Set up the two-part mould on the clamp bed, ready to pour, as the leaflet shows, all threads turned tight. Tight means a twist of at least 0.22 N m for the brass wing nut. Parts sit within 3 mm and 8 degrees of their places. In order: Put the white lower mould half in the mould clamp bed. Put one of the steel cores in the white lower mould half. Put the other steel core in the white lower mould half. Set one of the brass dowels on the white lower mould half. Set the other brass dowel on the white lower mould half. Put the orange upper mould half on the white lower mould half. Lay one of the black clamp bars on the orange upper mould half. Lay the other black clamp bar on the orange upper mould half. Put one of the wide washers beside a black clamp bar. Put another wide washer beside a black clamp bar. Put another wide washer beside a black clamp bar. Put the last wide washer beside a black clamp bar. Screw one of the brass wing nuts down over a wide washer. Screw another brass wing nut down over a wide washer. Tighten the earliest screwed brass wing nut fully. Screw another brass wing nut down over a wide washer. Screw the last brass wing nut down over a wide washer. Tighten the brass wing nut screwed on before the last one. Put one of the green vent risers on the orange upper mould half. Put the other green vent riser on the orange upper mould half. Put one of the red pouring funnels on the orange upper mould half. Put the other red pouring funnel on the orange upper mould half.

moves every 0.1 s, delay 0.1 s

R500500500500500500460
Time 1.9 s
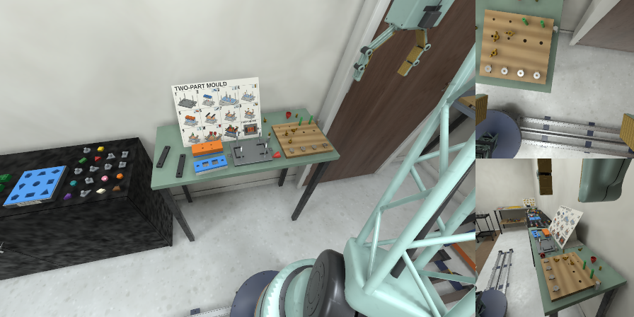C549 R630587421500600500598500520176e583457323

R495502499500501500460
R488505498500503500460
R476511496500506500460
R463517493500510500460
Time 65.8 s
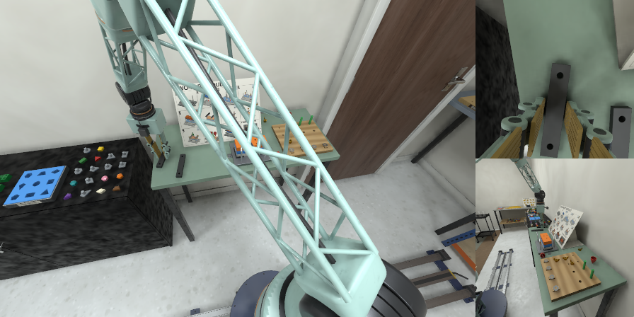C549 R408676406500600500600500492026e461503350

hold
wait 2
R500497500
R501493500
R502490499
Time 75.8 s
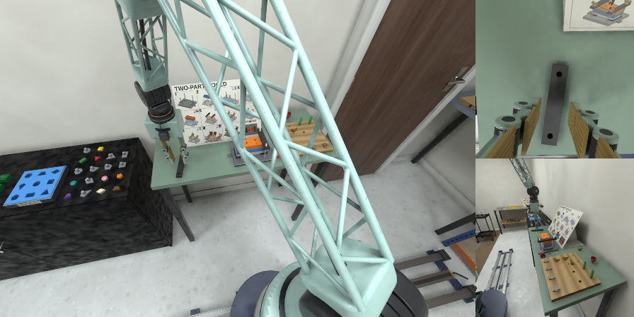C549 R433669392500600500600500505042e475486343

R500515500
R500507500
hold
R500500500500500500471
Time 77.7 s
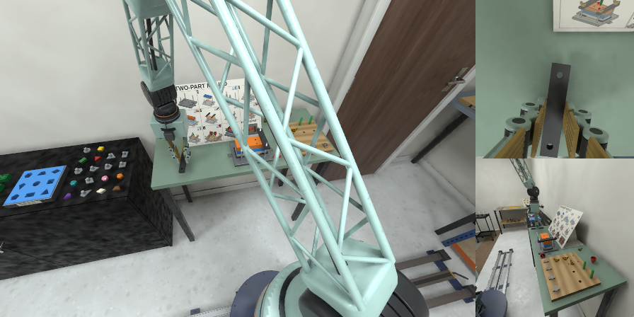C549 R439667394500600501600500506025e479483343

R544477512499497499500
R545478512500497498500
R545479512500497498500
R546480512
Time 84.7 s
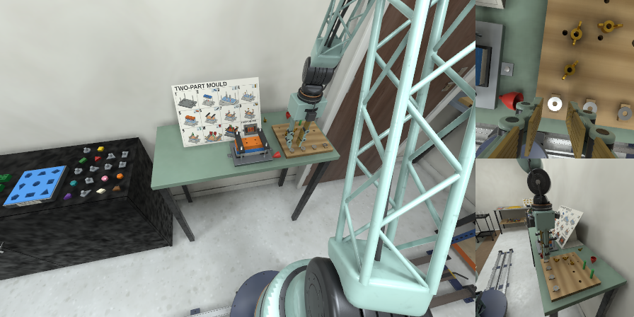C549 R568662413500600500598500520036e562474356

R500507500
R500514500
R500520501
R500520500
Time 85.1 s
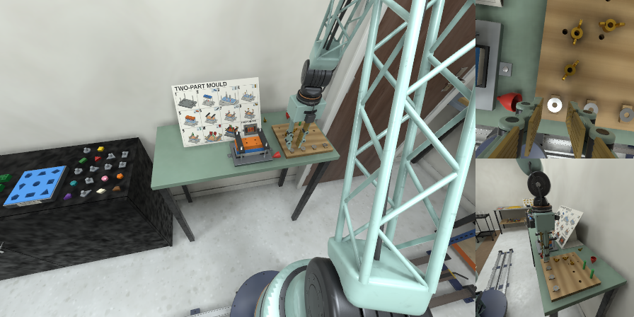C549 R568665413500600500598500520036e562476358

R500514500
R500506500
hold
R500500500500500500482
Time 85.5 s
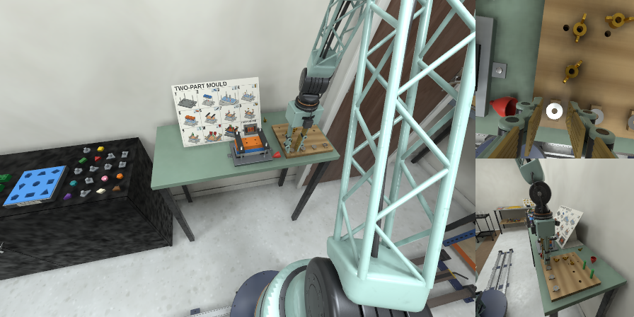C549 R568671413500600500598500520036e562480363

hold
hold
hold
hold
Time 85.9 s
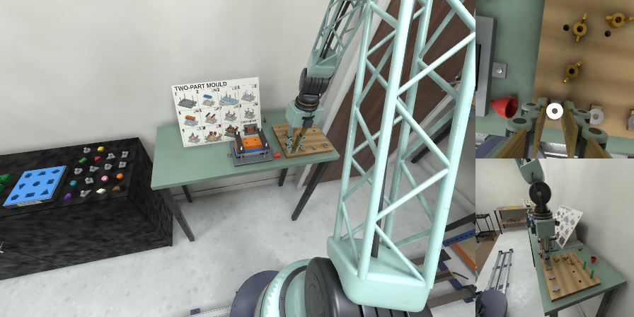C549 R568671413500600500598500520023e562480363

hold
R500493500
R499484500
R494473500
R487467502
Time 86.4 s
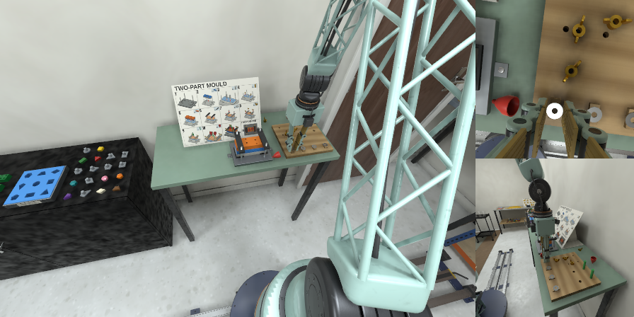C549 R568668413500600500598500520023e562477360

R476466504
R466471506
R457478507
R452484508
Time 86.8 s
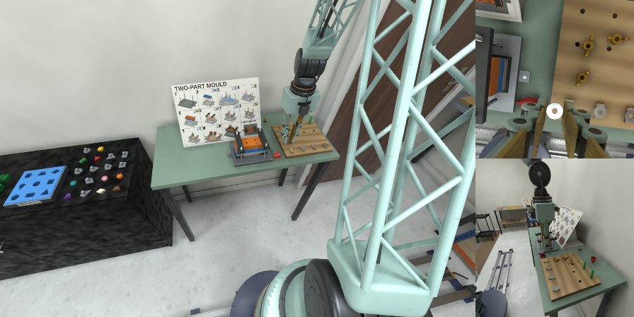C549 R558654414501600500598499520023e555469351

R449490509
R449494508
R449496508
R449497508
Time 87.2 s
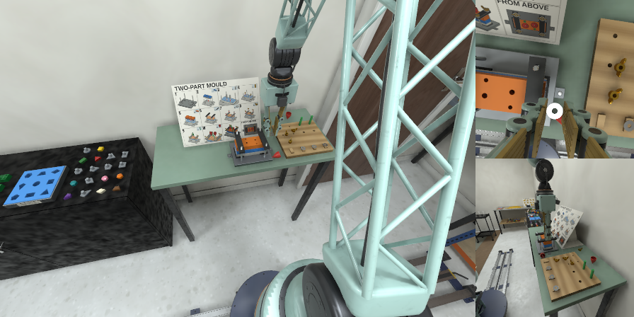C549 R537648418502600500598498520023e542468349

R449498508
R449498508
R451497508
R455498508
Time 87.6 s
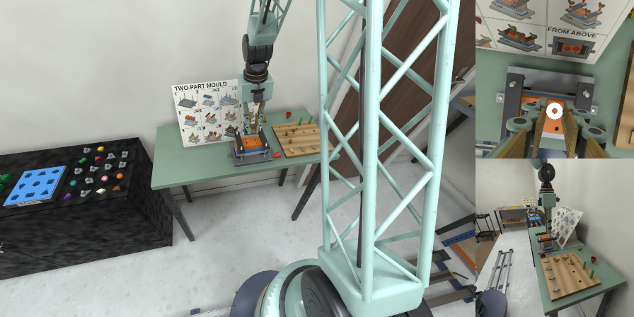C549 R515647421502600500598498520023e529470349

R467501505
R479504504
R491507502
R498508501
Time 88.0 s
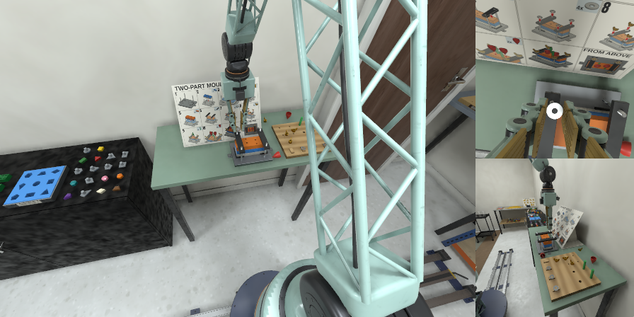C549 R500647424501600500598499520023e521472350

R501506500
hold
hold
hold
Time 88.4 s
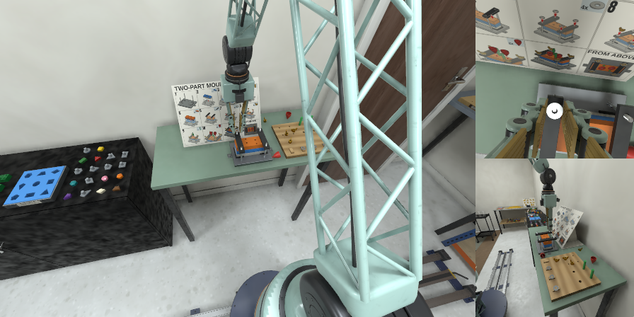C549 R500649424500600500598500520023e521473352

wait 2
R499501500
R499502500
R500504500
R500505500
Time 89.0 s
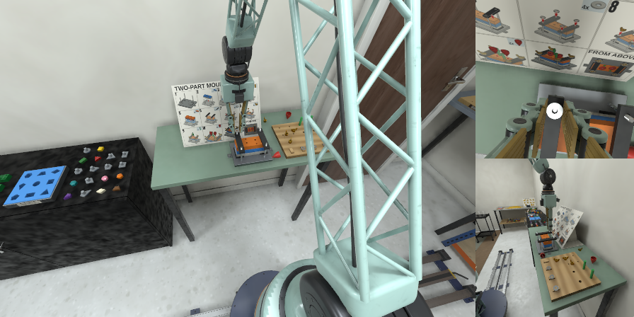C549 R500649424500600500598500520023e521473352

R500505500
R500505500
R500505500
R500505500
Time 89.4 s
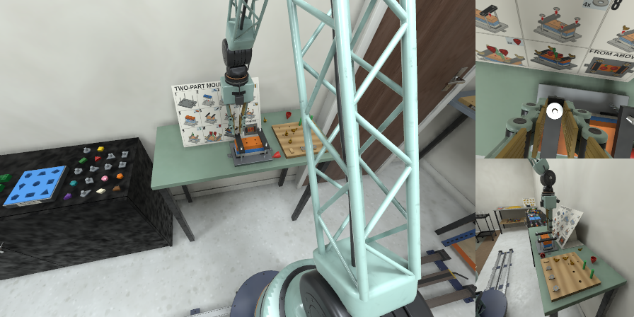C549 R500651424500600500598500520023e521474353

R500504500
R500503500
hold
hold
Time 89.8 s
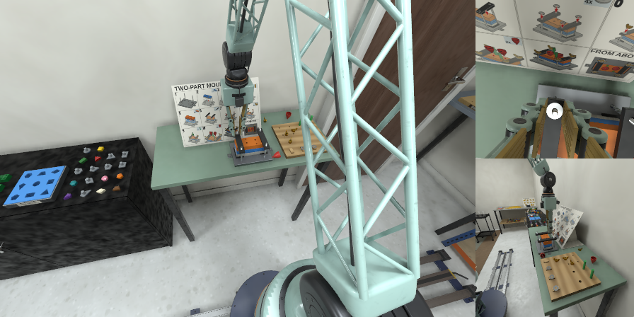C549 R500653424500600500598500520023e520475354

R500500500500500500510
hold
hold
hold
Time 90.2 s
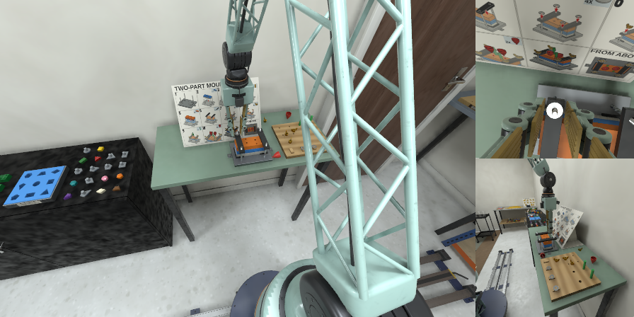C549 R500653424500600500598500520034e520475354

R500499500
R500493500
R503486499
R515482495500500500503
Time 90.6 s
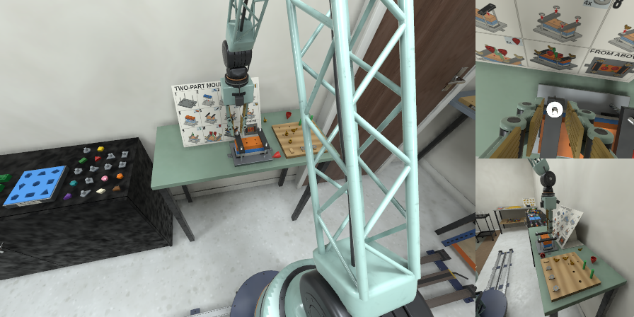C549 R500651424500600500598500520033e520475354

R528483490
R540487486
R547493484
R550498484
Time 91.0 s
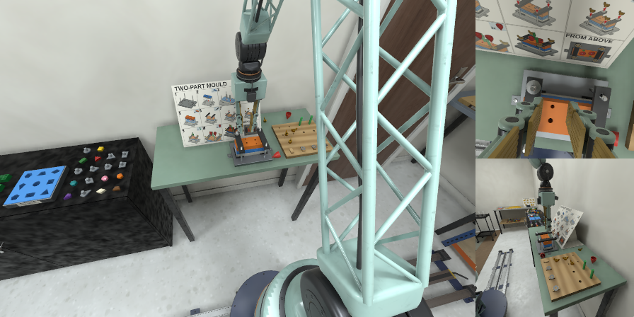C549 R513645419499600500598500520037e528469348

R551499485
R551499488
R552500491
R552501494
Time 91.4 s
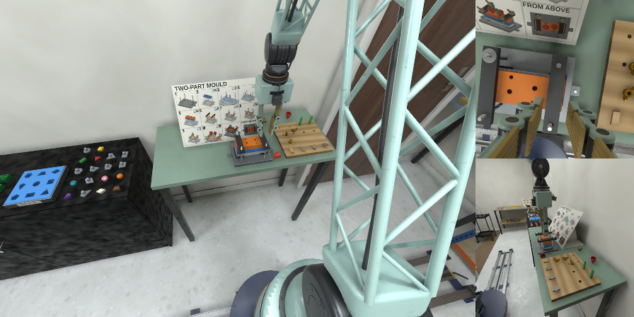C549 R535644413498600500598501520037e541465344

R552501497
R553500501
R553501504
R552505506
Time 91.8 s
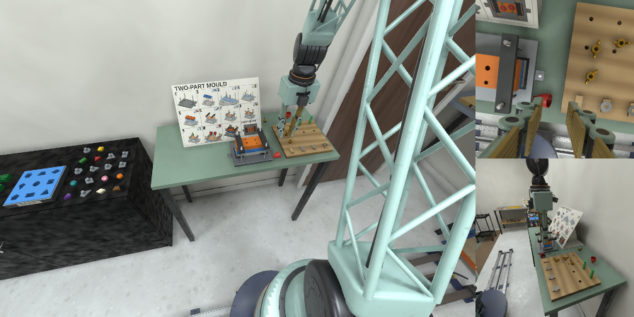C549 R558644412498600500598502520037e554464343

R550511507
R543520507
R535528506
R522531504
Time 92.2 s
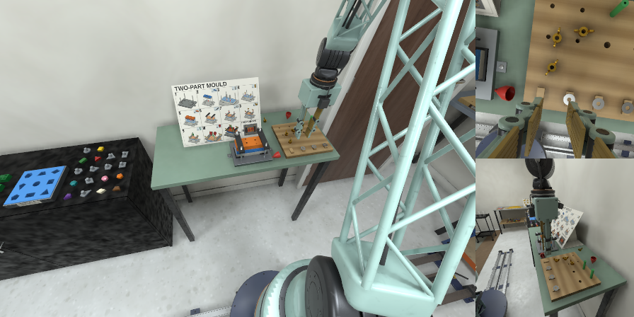C549 R577650415498600499598502520037e566468348

R512529502
R504521501
R501513501
R500505500
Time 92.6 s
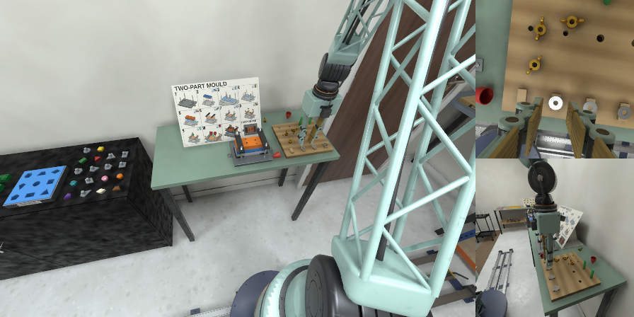C549 R582661416499600499598501520037e571475356

hold
R500500500
hold
R500502500
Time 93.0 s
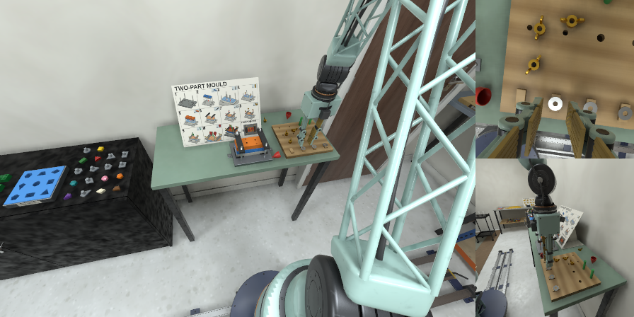C549 R582662416500600500598500520037e570476357

R500507501
R501513501
R501519500
R500521499
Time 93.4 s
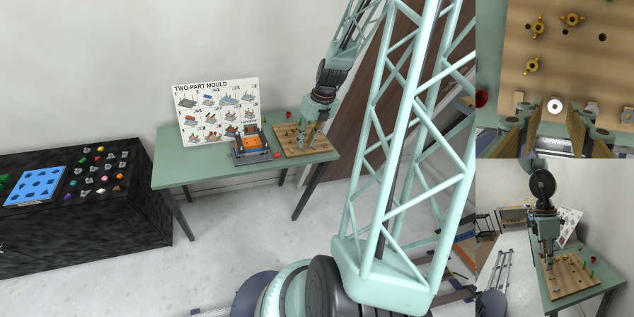C549 R582666416500600499598500520037e571477359

R500514500
R500505500
R500501500
R500501500501500500481
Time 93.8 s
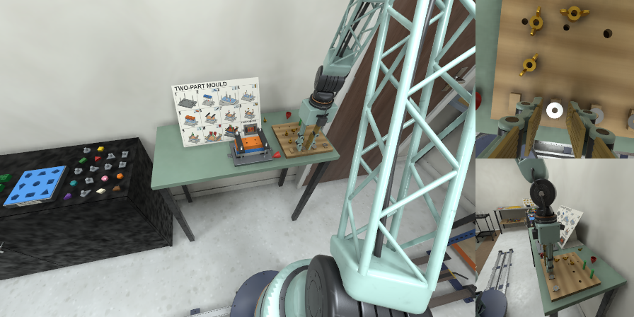C549 R582671416500600500598500520037e572481363

hold
hold
hold
hold
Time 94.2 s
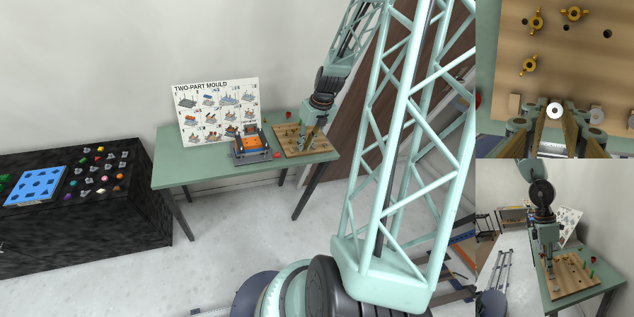C549 R583671416500600500598500520023e572481363

hold
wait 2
R500493500
R499483500
R495470499
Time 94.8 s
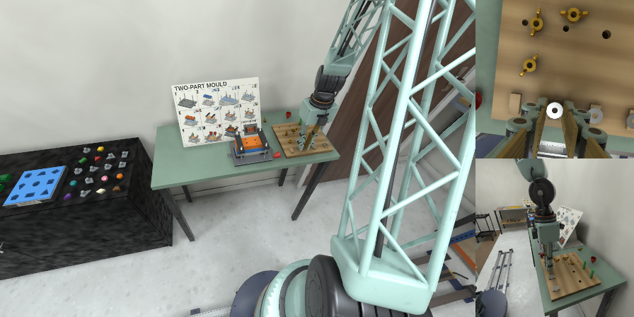C549 R582669415500600500598500520023e572480362

R491462499
R482461496
R474465494
R465472492
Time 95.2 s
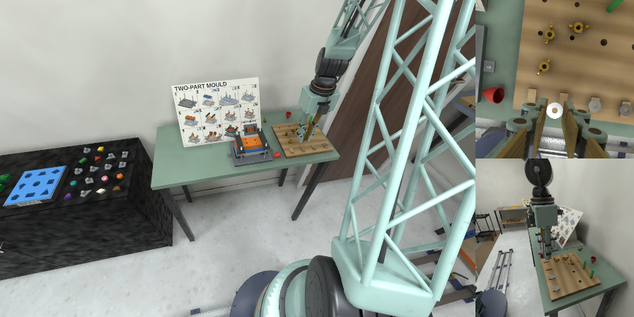C549 R577653415500600501598499520023e567471352

R458477491
R452484490
R449490488
R448495488
